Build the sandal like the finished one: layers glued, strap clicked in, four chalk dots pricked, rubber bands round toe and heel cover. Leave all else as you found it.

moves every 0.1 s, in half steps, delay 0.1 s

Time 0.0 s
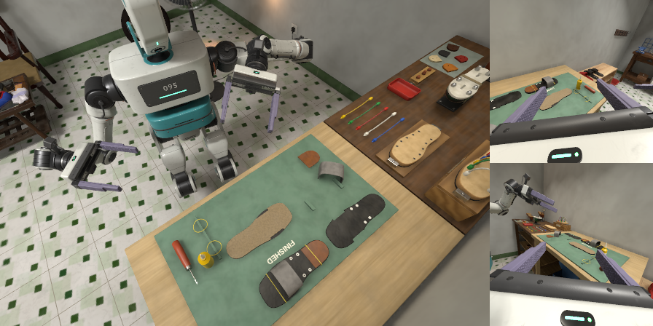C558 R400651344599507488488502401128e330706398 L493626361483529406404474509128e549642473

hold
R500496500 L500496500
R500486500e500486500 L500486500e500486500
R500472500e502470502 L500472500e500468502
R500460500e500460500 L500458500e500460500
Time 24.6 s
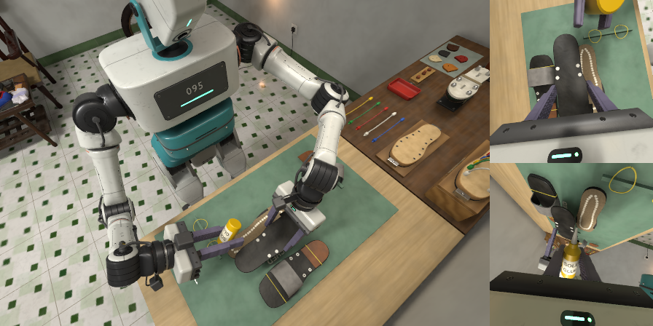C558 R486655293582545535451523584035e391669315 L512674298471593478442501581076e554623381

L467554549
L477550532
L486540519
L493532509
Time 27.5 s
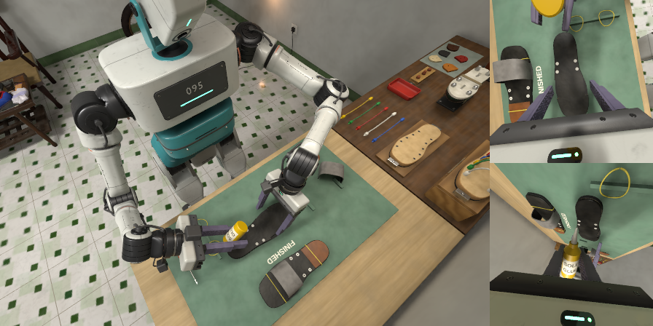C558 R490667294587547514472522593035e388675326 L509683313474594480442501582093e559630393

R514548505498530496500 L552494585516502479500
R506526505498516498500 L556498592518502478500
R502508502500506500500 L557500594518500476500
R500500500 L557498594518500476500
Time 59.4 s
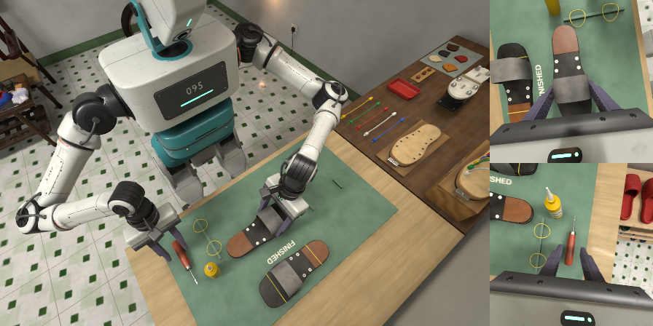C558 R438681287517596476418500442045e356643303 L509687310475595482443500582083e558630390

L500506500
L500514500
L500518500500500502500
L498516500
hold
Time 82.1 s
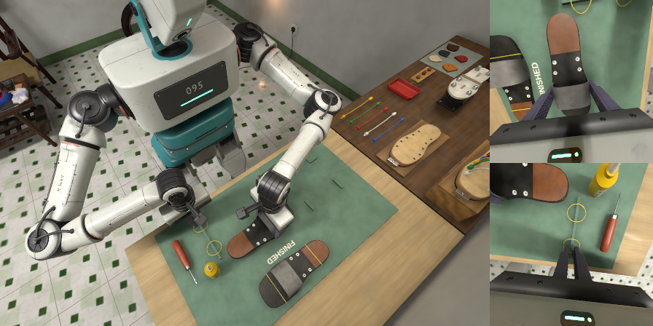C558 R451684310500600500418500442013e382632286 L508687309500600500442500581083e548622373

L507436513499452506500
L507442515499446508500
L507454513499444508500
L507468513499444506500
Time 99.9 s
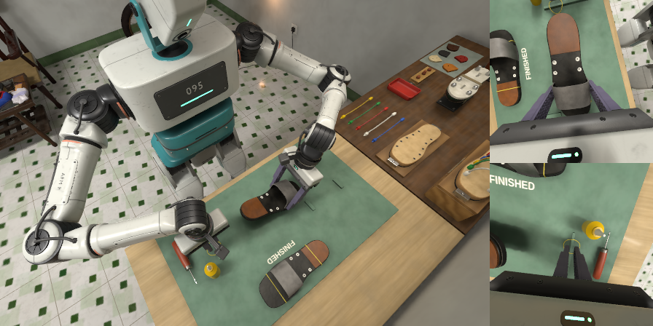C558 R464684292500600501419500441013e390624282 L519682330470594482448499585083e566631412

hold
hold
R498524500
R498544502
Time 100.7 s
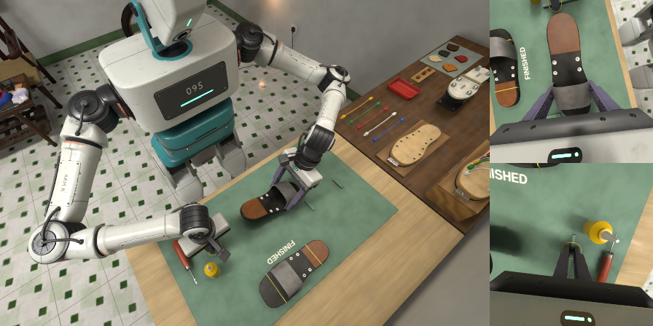C558 R464693292500600500419500442013e389627283 L519683330470594482448500585083e566632412

R500500500500500500540
R500500500500500500533
hold
hold
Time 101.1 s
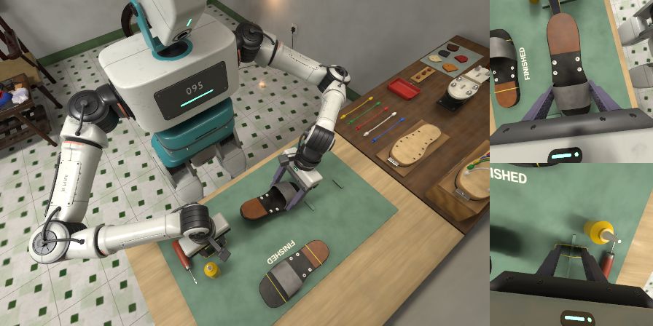C558 R464693292500600500419500442051e389627283 L519683330470594483449500586083e565632412

hold
hold
hold
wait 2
R500476502500500498500
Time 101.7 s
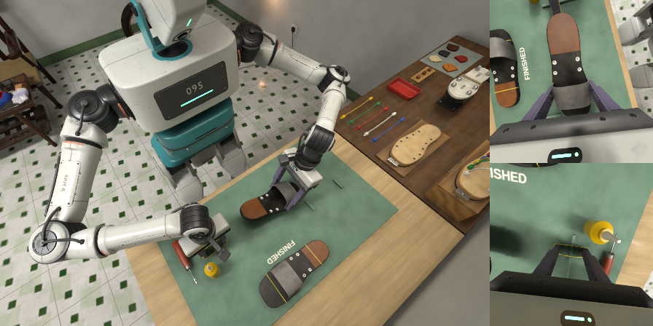C558 R464693292500600500419500442059e389627283 L519683330470594483449500586083e566632412

R502450502502496496522
R506436503505484492500
R509432507507472487500
R513430509508462479500
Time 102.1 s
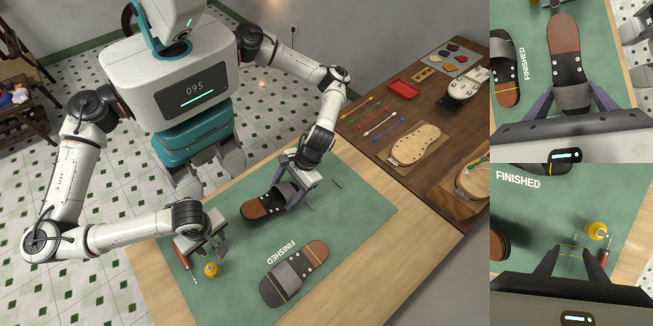C558 R465682293504600502424505435067e388624282 L519683330470594483449500586083e566632412

R517432514508454475500
R517444516509452473500
R519456516507454471500
R519468516503454470500
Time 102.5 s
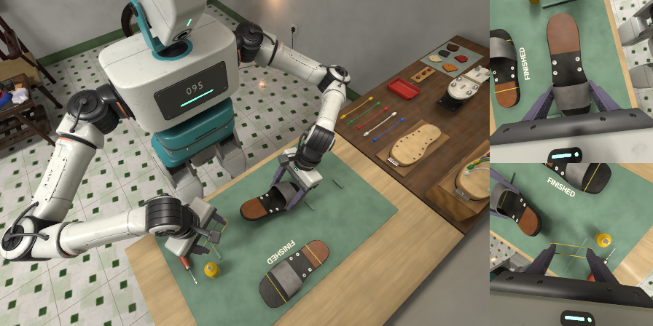C558 R468669296521597513453522414078e381620282 L519683330470594482449500586083e566632412

R521478516501454468500
R521484516499456468500
R519490516497458466500
R520494518495458463500
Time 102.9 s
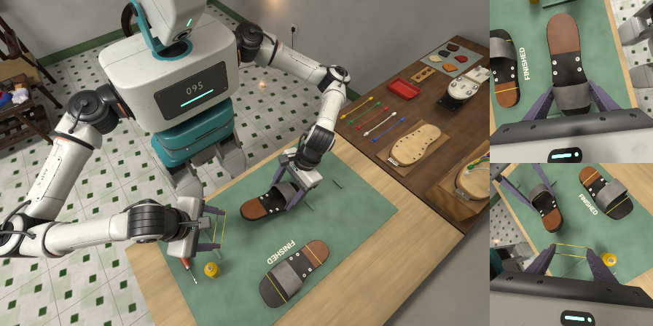C558 R473664299538590523490528405078e374621284 L519683330470594482449500586083e566632412

R520496518493458463500
R520500518491460463500e473508513
R520504518489462463500e470514515
R520508518488466461500e474520518
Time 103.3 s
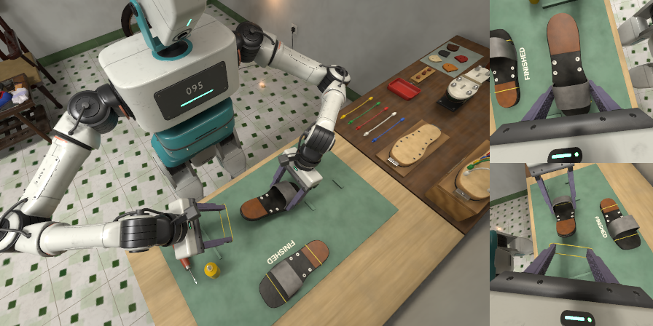C558 R477664303553578532527520406078e368624287 L519683330470594482449500586083e566632412

R520514518487468463500
R517518516489476471500
R515520511492484477500
R507514507495490487500
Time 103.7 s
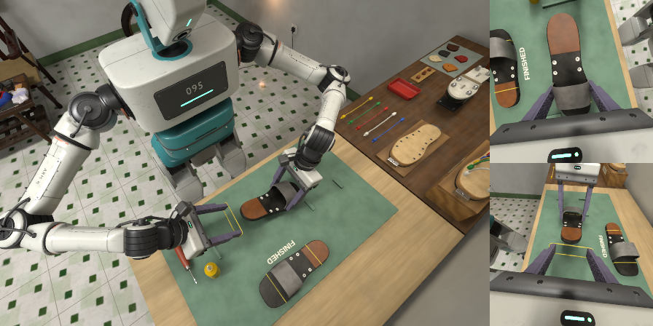C558 R481666307563568538548504412078e364628291 L519683330470594483449500586083e566632412

hold
hold
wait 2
R511504511500502500500
R522508520
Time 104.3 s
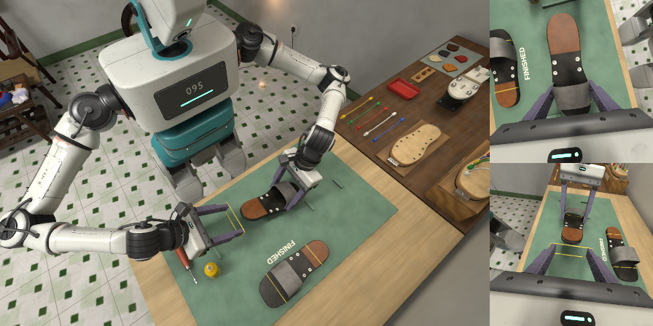C558 R482668307565565539552500415078e363630291 L519683330470594482449500586083e565632412

R530512523
R532514519
R534514519
R534514521
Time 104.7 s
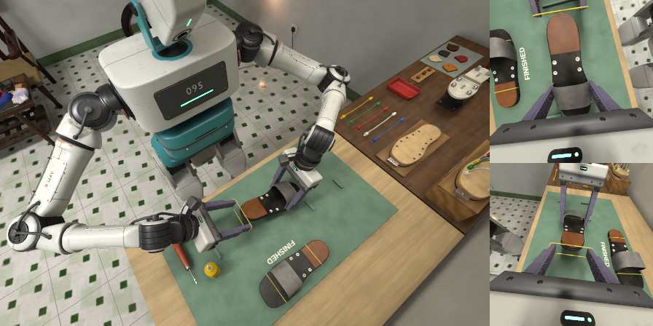C558 R488671312565565539551500414078e369633290 L519683330470594483449500586083e566632412

R534514521
R534516519
R534514519
R530510519
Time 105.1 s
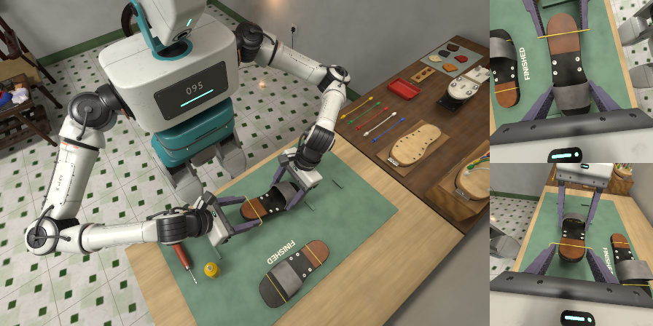C558 R495674316565565539551500414078e376637289 L519683330470594483449500586083e566632412

R521492514
R513474507
R510468505
R508470505
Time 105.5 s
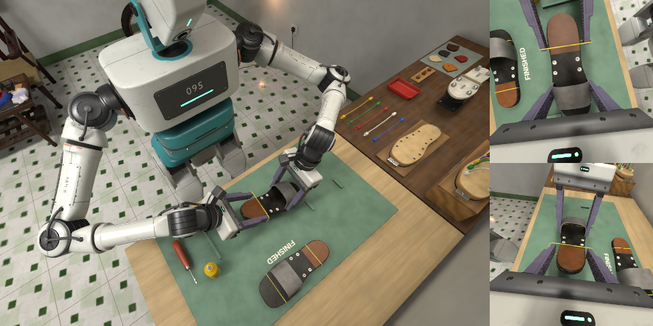C558 R500674319565565539551500414078e382638288 L519683330470594482449500586083e566632412

R506478503
R504486502
hold
R504492502500500498490
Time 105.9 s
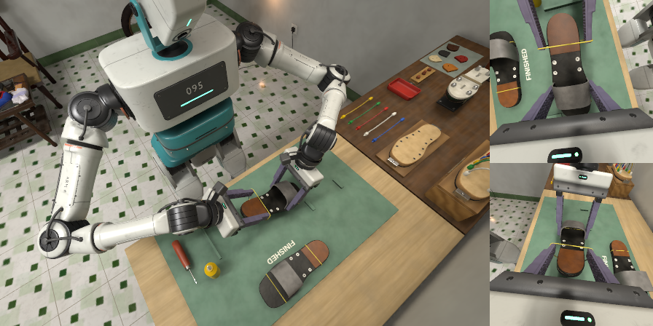C558 R501670320565566538551500414079e383637288 L519682330468593481449500586083e566632413

R504492502500500498490
R502494502500500496490
hold
R502494500500500498490
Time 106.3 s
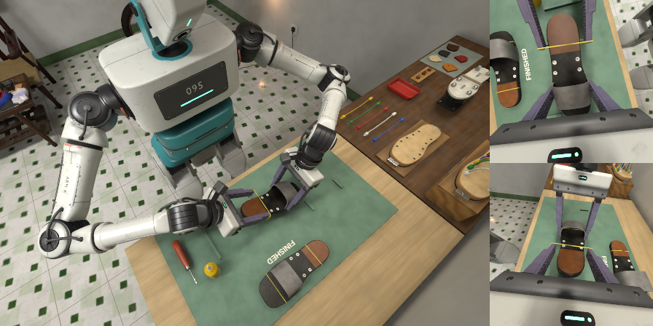C558 R501669320565566538551500414079e383637288 L519682330468593481449500586083e566632413

R502494500500498498490
R502496502500498498490
R502496502502500498490
R502498502502500500490
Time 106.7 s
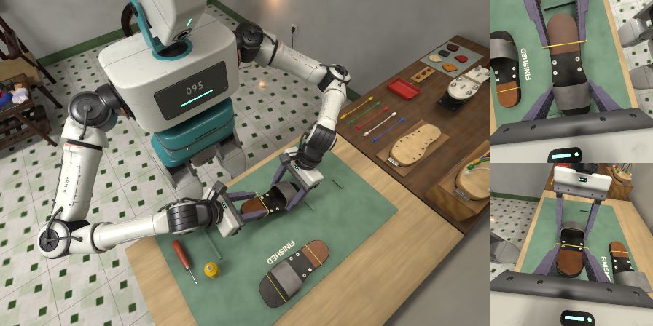C558 R501669320565565538551499414057e383637288 L519683330469593481449500586083e566632413

R500498500500500500490
R500498500500500498490
R500498500500500498490
R500500500500500500490
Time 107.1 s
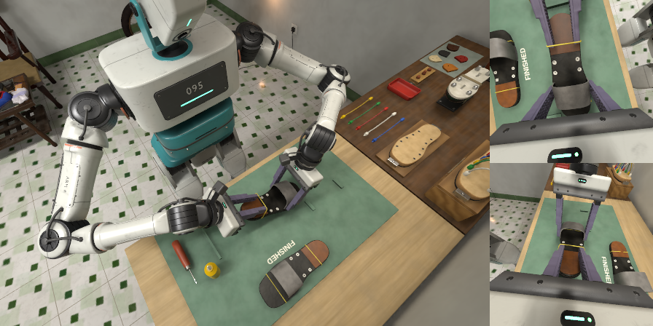C558 R501669320565565539551500414036e383637288 L519683330469593482449500586083e566632412

R500500500500500500490
R502498502500500498492
hold
R500500500500500502500
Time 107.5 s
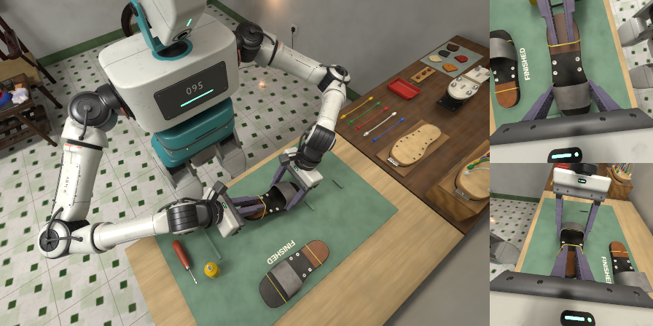C558 R501669320566565539551500414019e383637288 L519683330469593482449500586083e566632412

R500502500493500511500
R500504500486500523500
R500504498483500529500
R498504498481500530500
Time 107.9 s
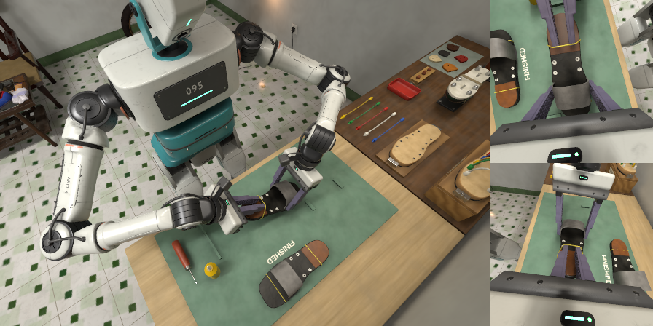C558 R501669320559572535551500414019e388635286 L519683330469593482449499586083e566632412

R496502498481500532500
R496502498481502532500
R498502498481502532500
R498502498481500532500
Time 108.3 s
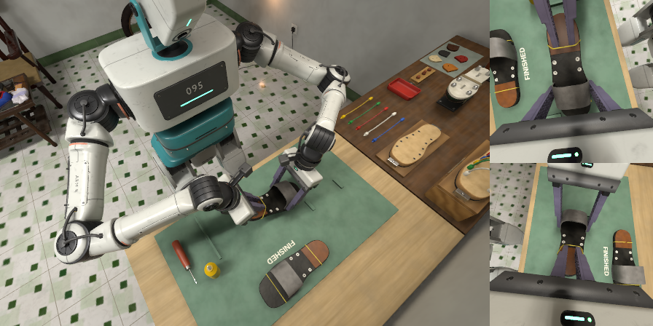C558 R501670319543587525551500414019e404628283 L519683330469594482449499586083e566632412

R496500498481500530500
R492498495483500529500
R489494493488500519500
R485490491
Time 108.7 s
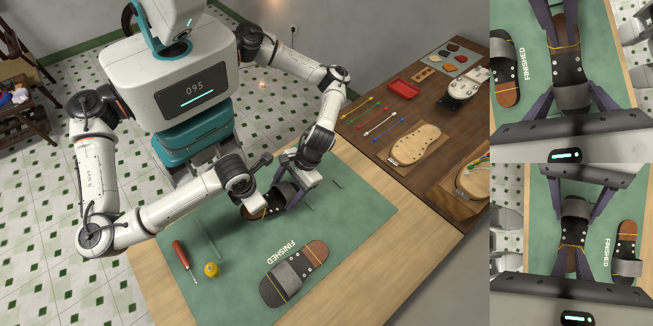C558 R500670319520597512551500414019e420620284 L519683330469594482449499586083e566632412

R481482488
R479474488500500500500
R481466490
R483464490
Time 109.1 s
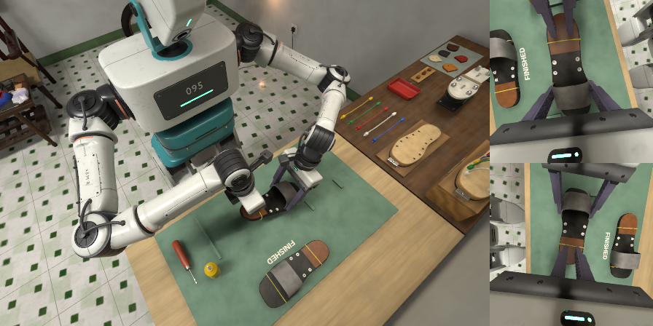C558 R496666316515599508551499414019e418617283 L519683330470594482449499586083e566632412

R491478493
R496494498
R500500500
hold
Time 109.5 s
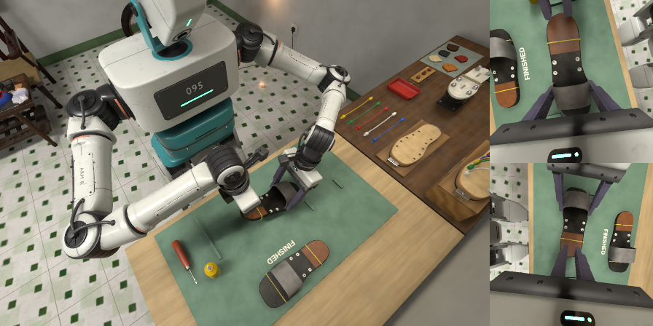C558 R493661315515599508551500414019e417615282 L519683330470594483449499586083e566632412

hold
R485482491 L498506500507500491500
R468466479500500500540 L494514497512500481500
R451468465500500500540 L492518495516500475500
R440478458500500500540 L492520495517500471500
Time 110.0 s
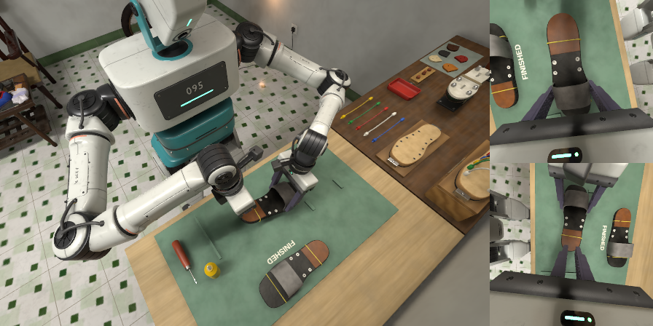C558 R490658313515599508551499414019e413613281 L519685330477596487449499586083e564632407

R443484460500500500540 L494518495515500473500
R455490468500500502538 L496514498512500477500
R475496484 L498512500509500487500
R492500495 L498512500505500494500
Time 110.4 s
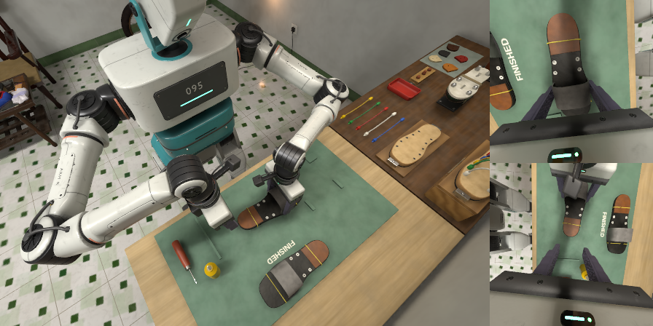C558 R478654304515599508551499414059e400612279 L517689329498600499449499586083e560630394

hold
hold
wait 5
L498500500
hold
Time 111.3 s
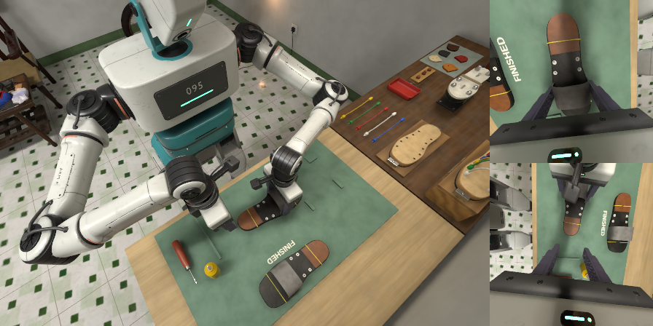C558 R477654304514599508551500414061e400612279 L517691329499600501449499586083e559631392

hold
L498502500500500500521
hold
hold
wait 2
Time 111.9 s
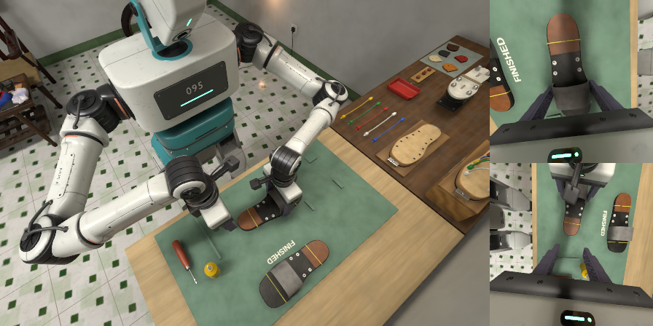C558 R477654304514599508551500414061e400612279 L517691329499600500449499586100e558631392

hold
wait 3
R478500500 L500474500
R452500501 L502448502
R427500505e427494503 L501436506e511462495
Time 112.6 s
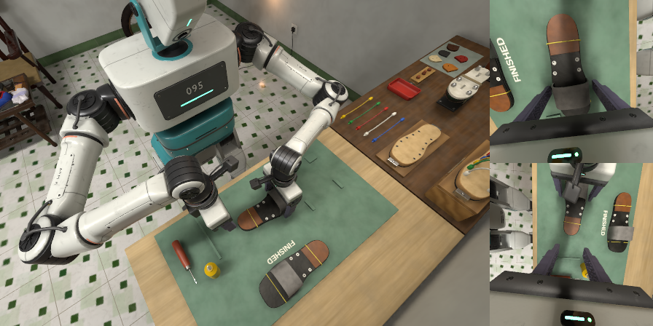C558 R476654304514599508551500414061e398612279 L517689329499600501449499586104e559630391

R417500506 L504438516e518448502
R413498506 L511442537e526450523
R417500504 L516446560e532448543
R433500504 L521452576e534454562
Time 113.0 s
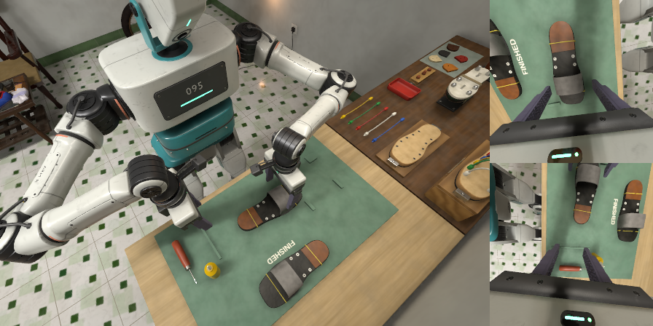C558 R459654305515599508551499414061e380611281 L518675334499600500449500586104e563620393

R451500503 L522458582
R476500502 L519468570
R492500501 L513478553
L507488529
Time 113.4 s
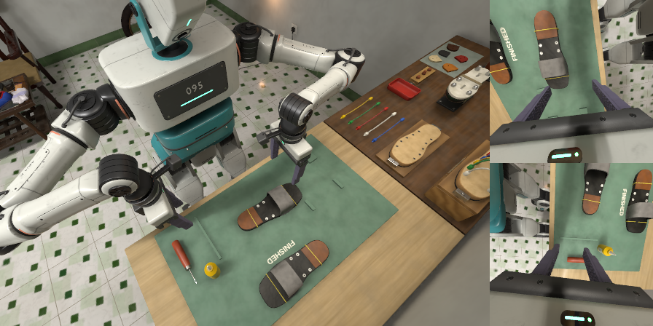C558 R448654306515599508551499414061e368610285 L523666350499600500449500586104e569613407

hold
hold
hold
hold
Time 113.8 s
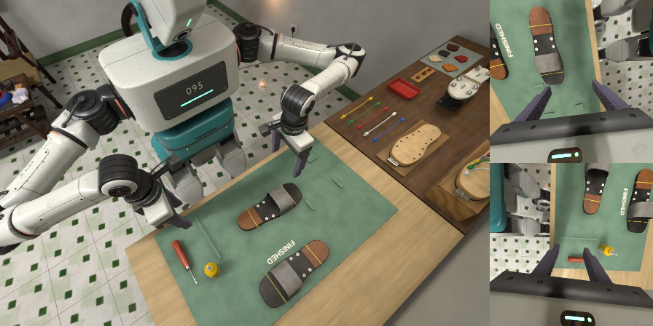C558 R447654306514599508551500414061e368610285 L524664353499600500449499586104e570612411

hold
hold
hold
hold
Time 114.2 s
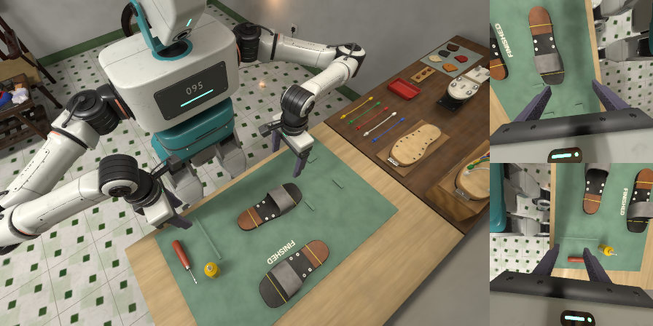C558 R447654306514599508551500414061e368610285 L524664353499600501449499586104e570612410

hold
hold
hold
hold
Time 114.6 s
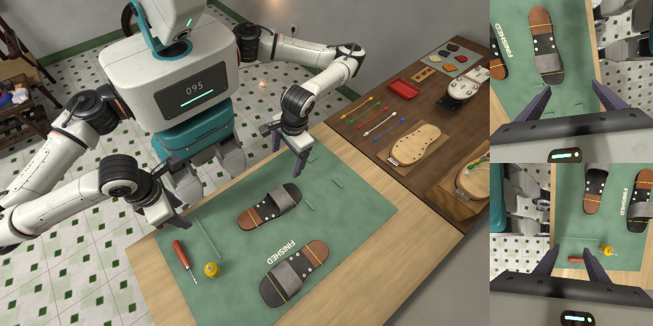C558 R447654306514599508551500414061e368610285 L524664353499600501449499586104e570612410

done
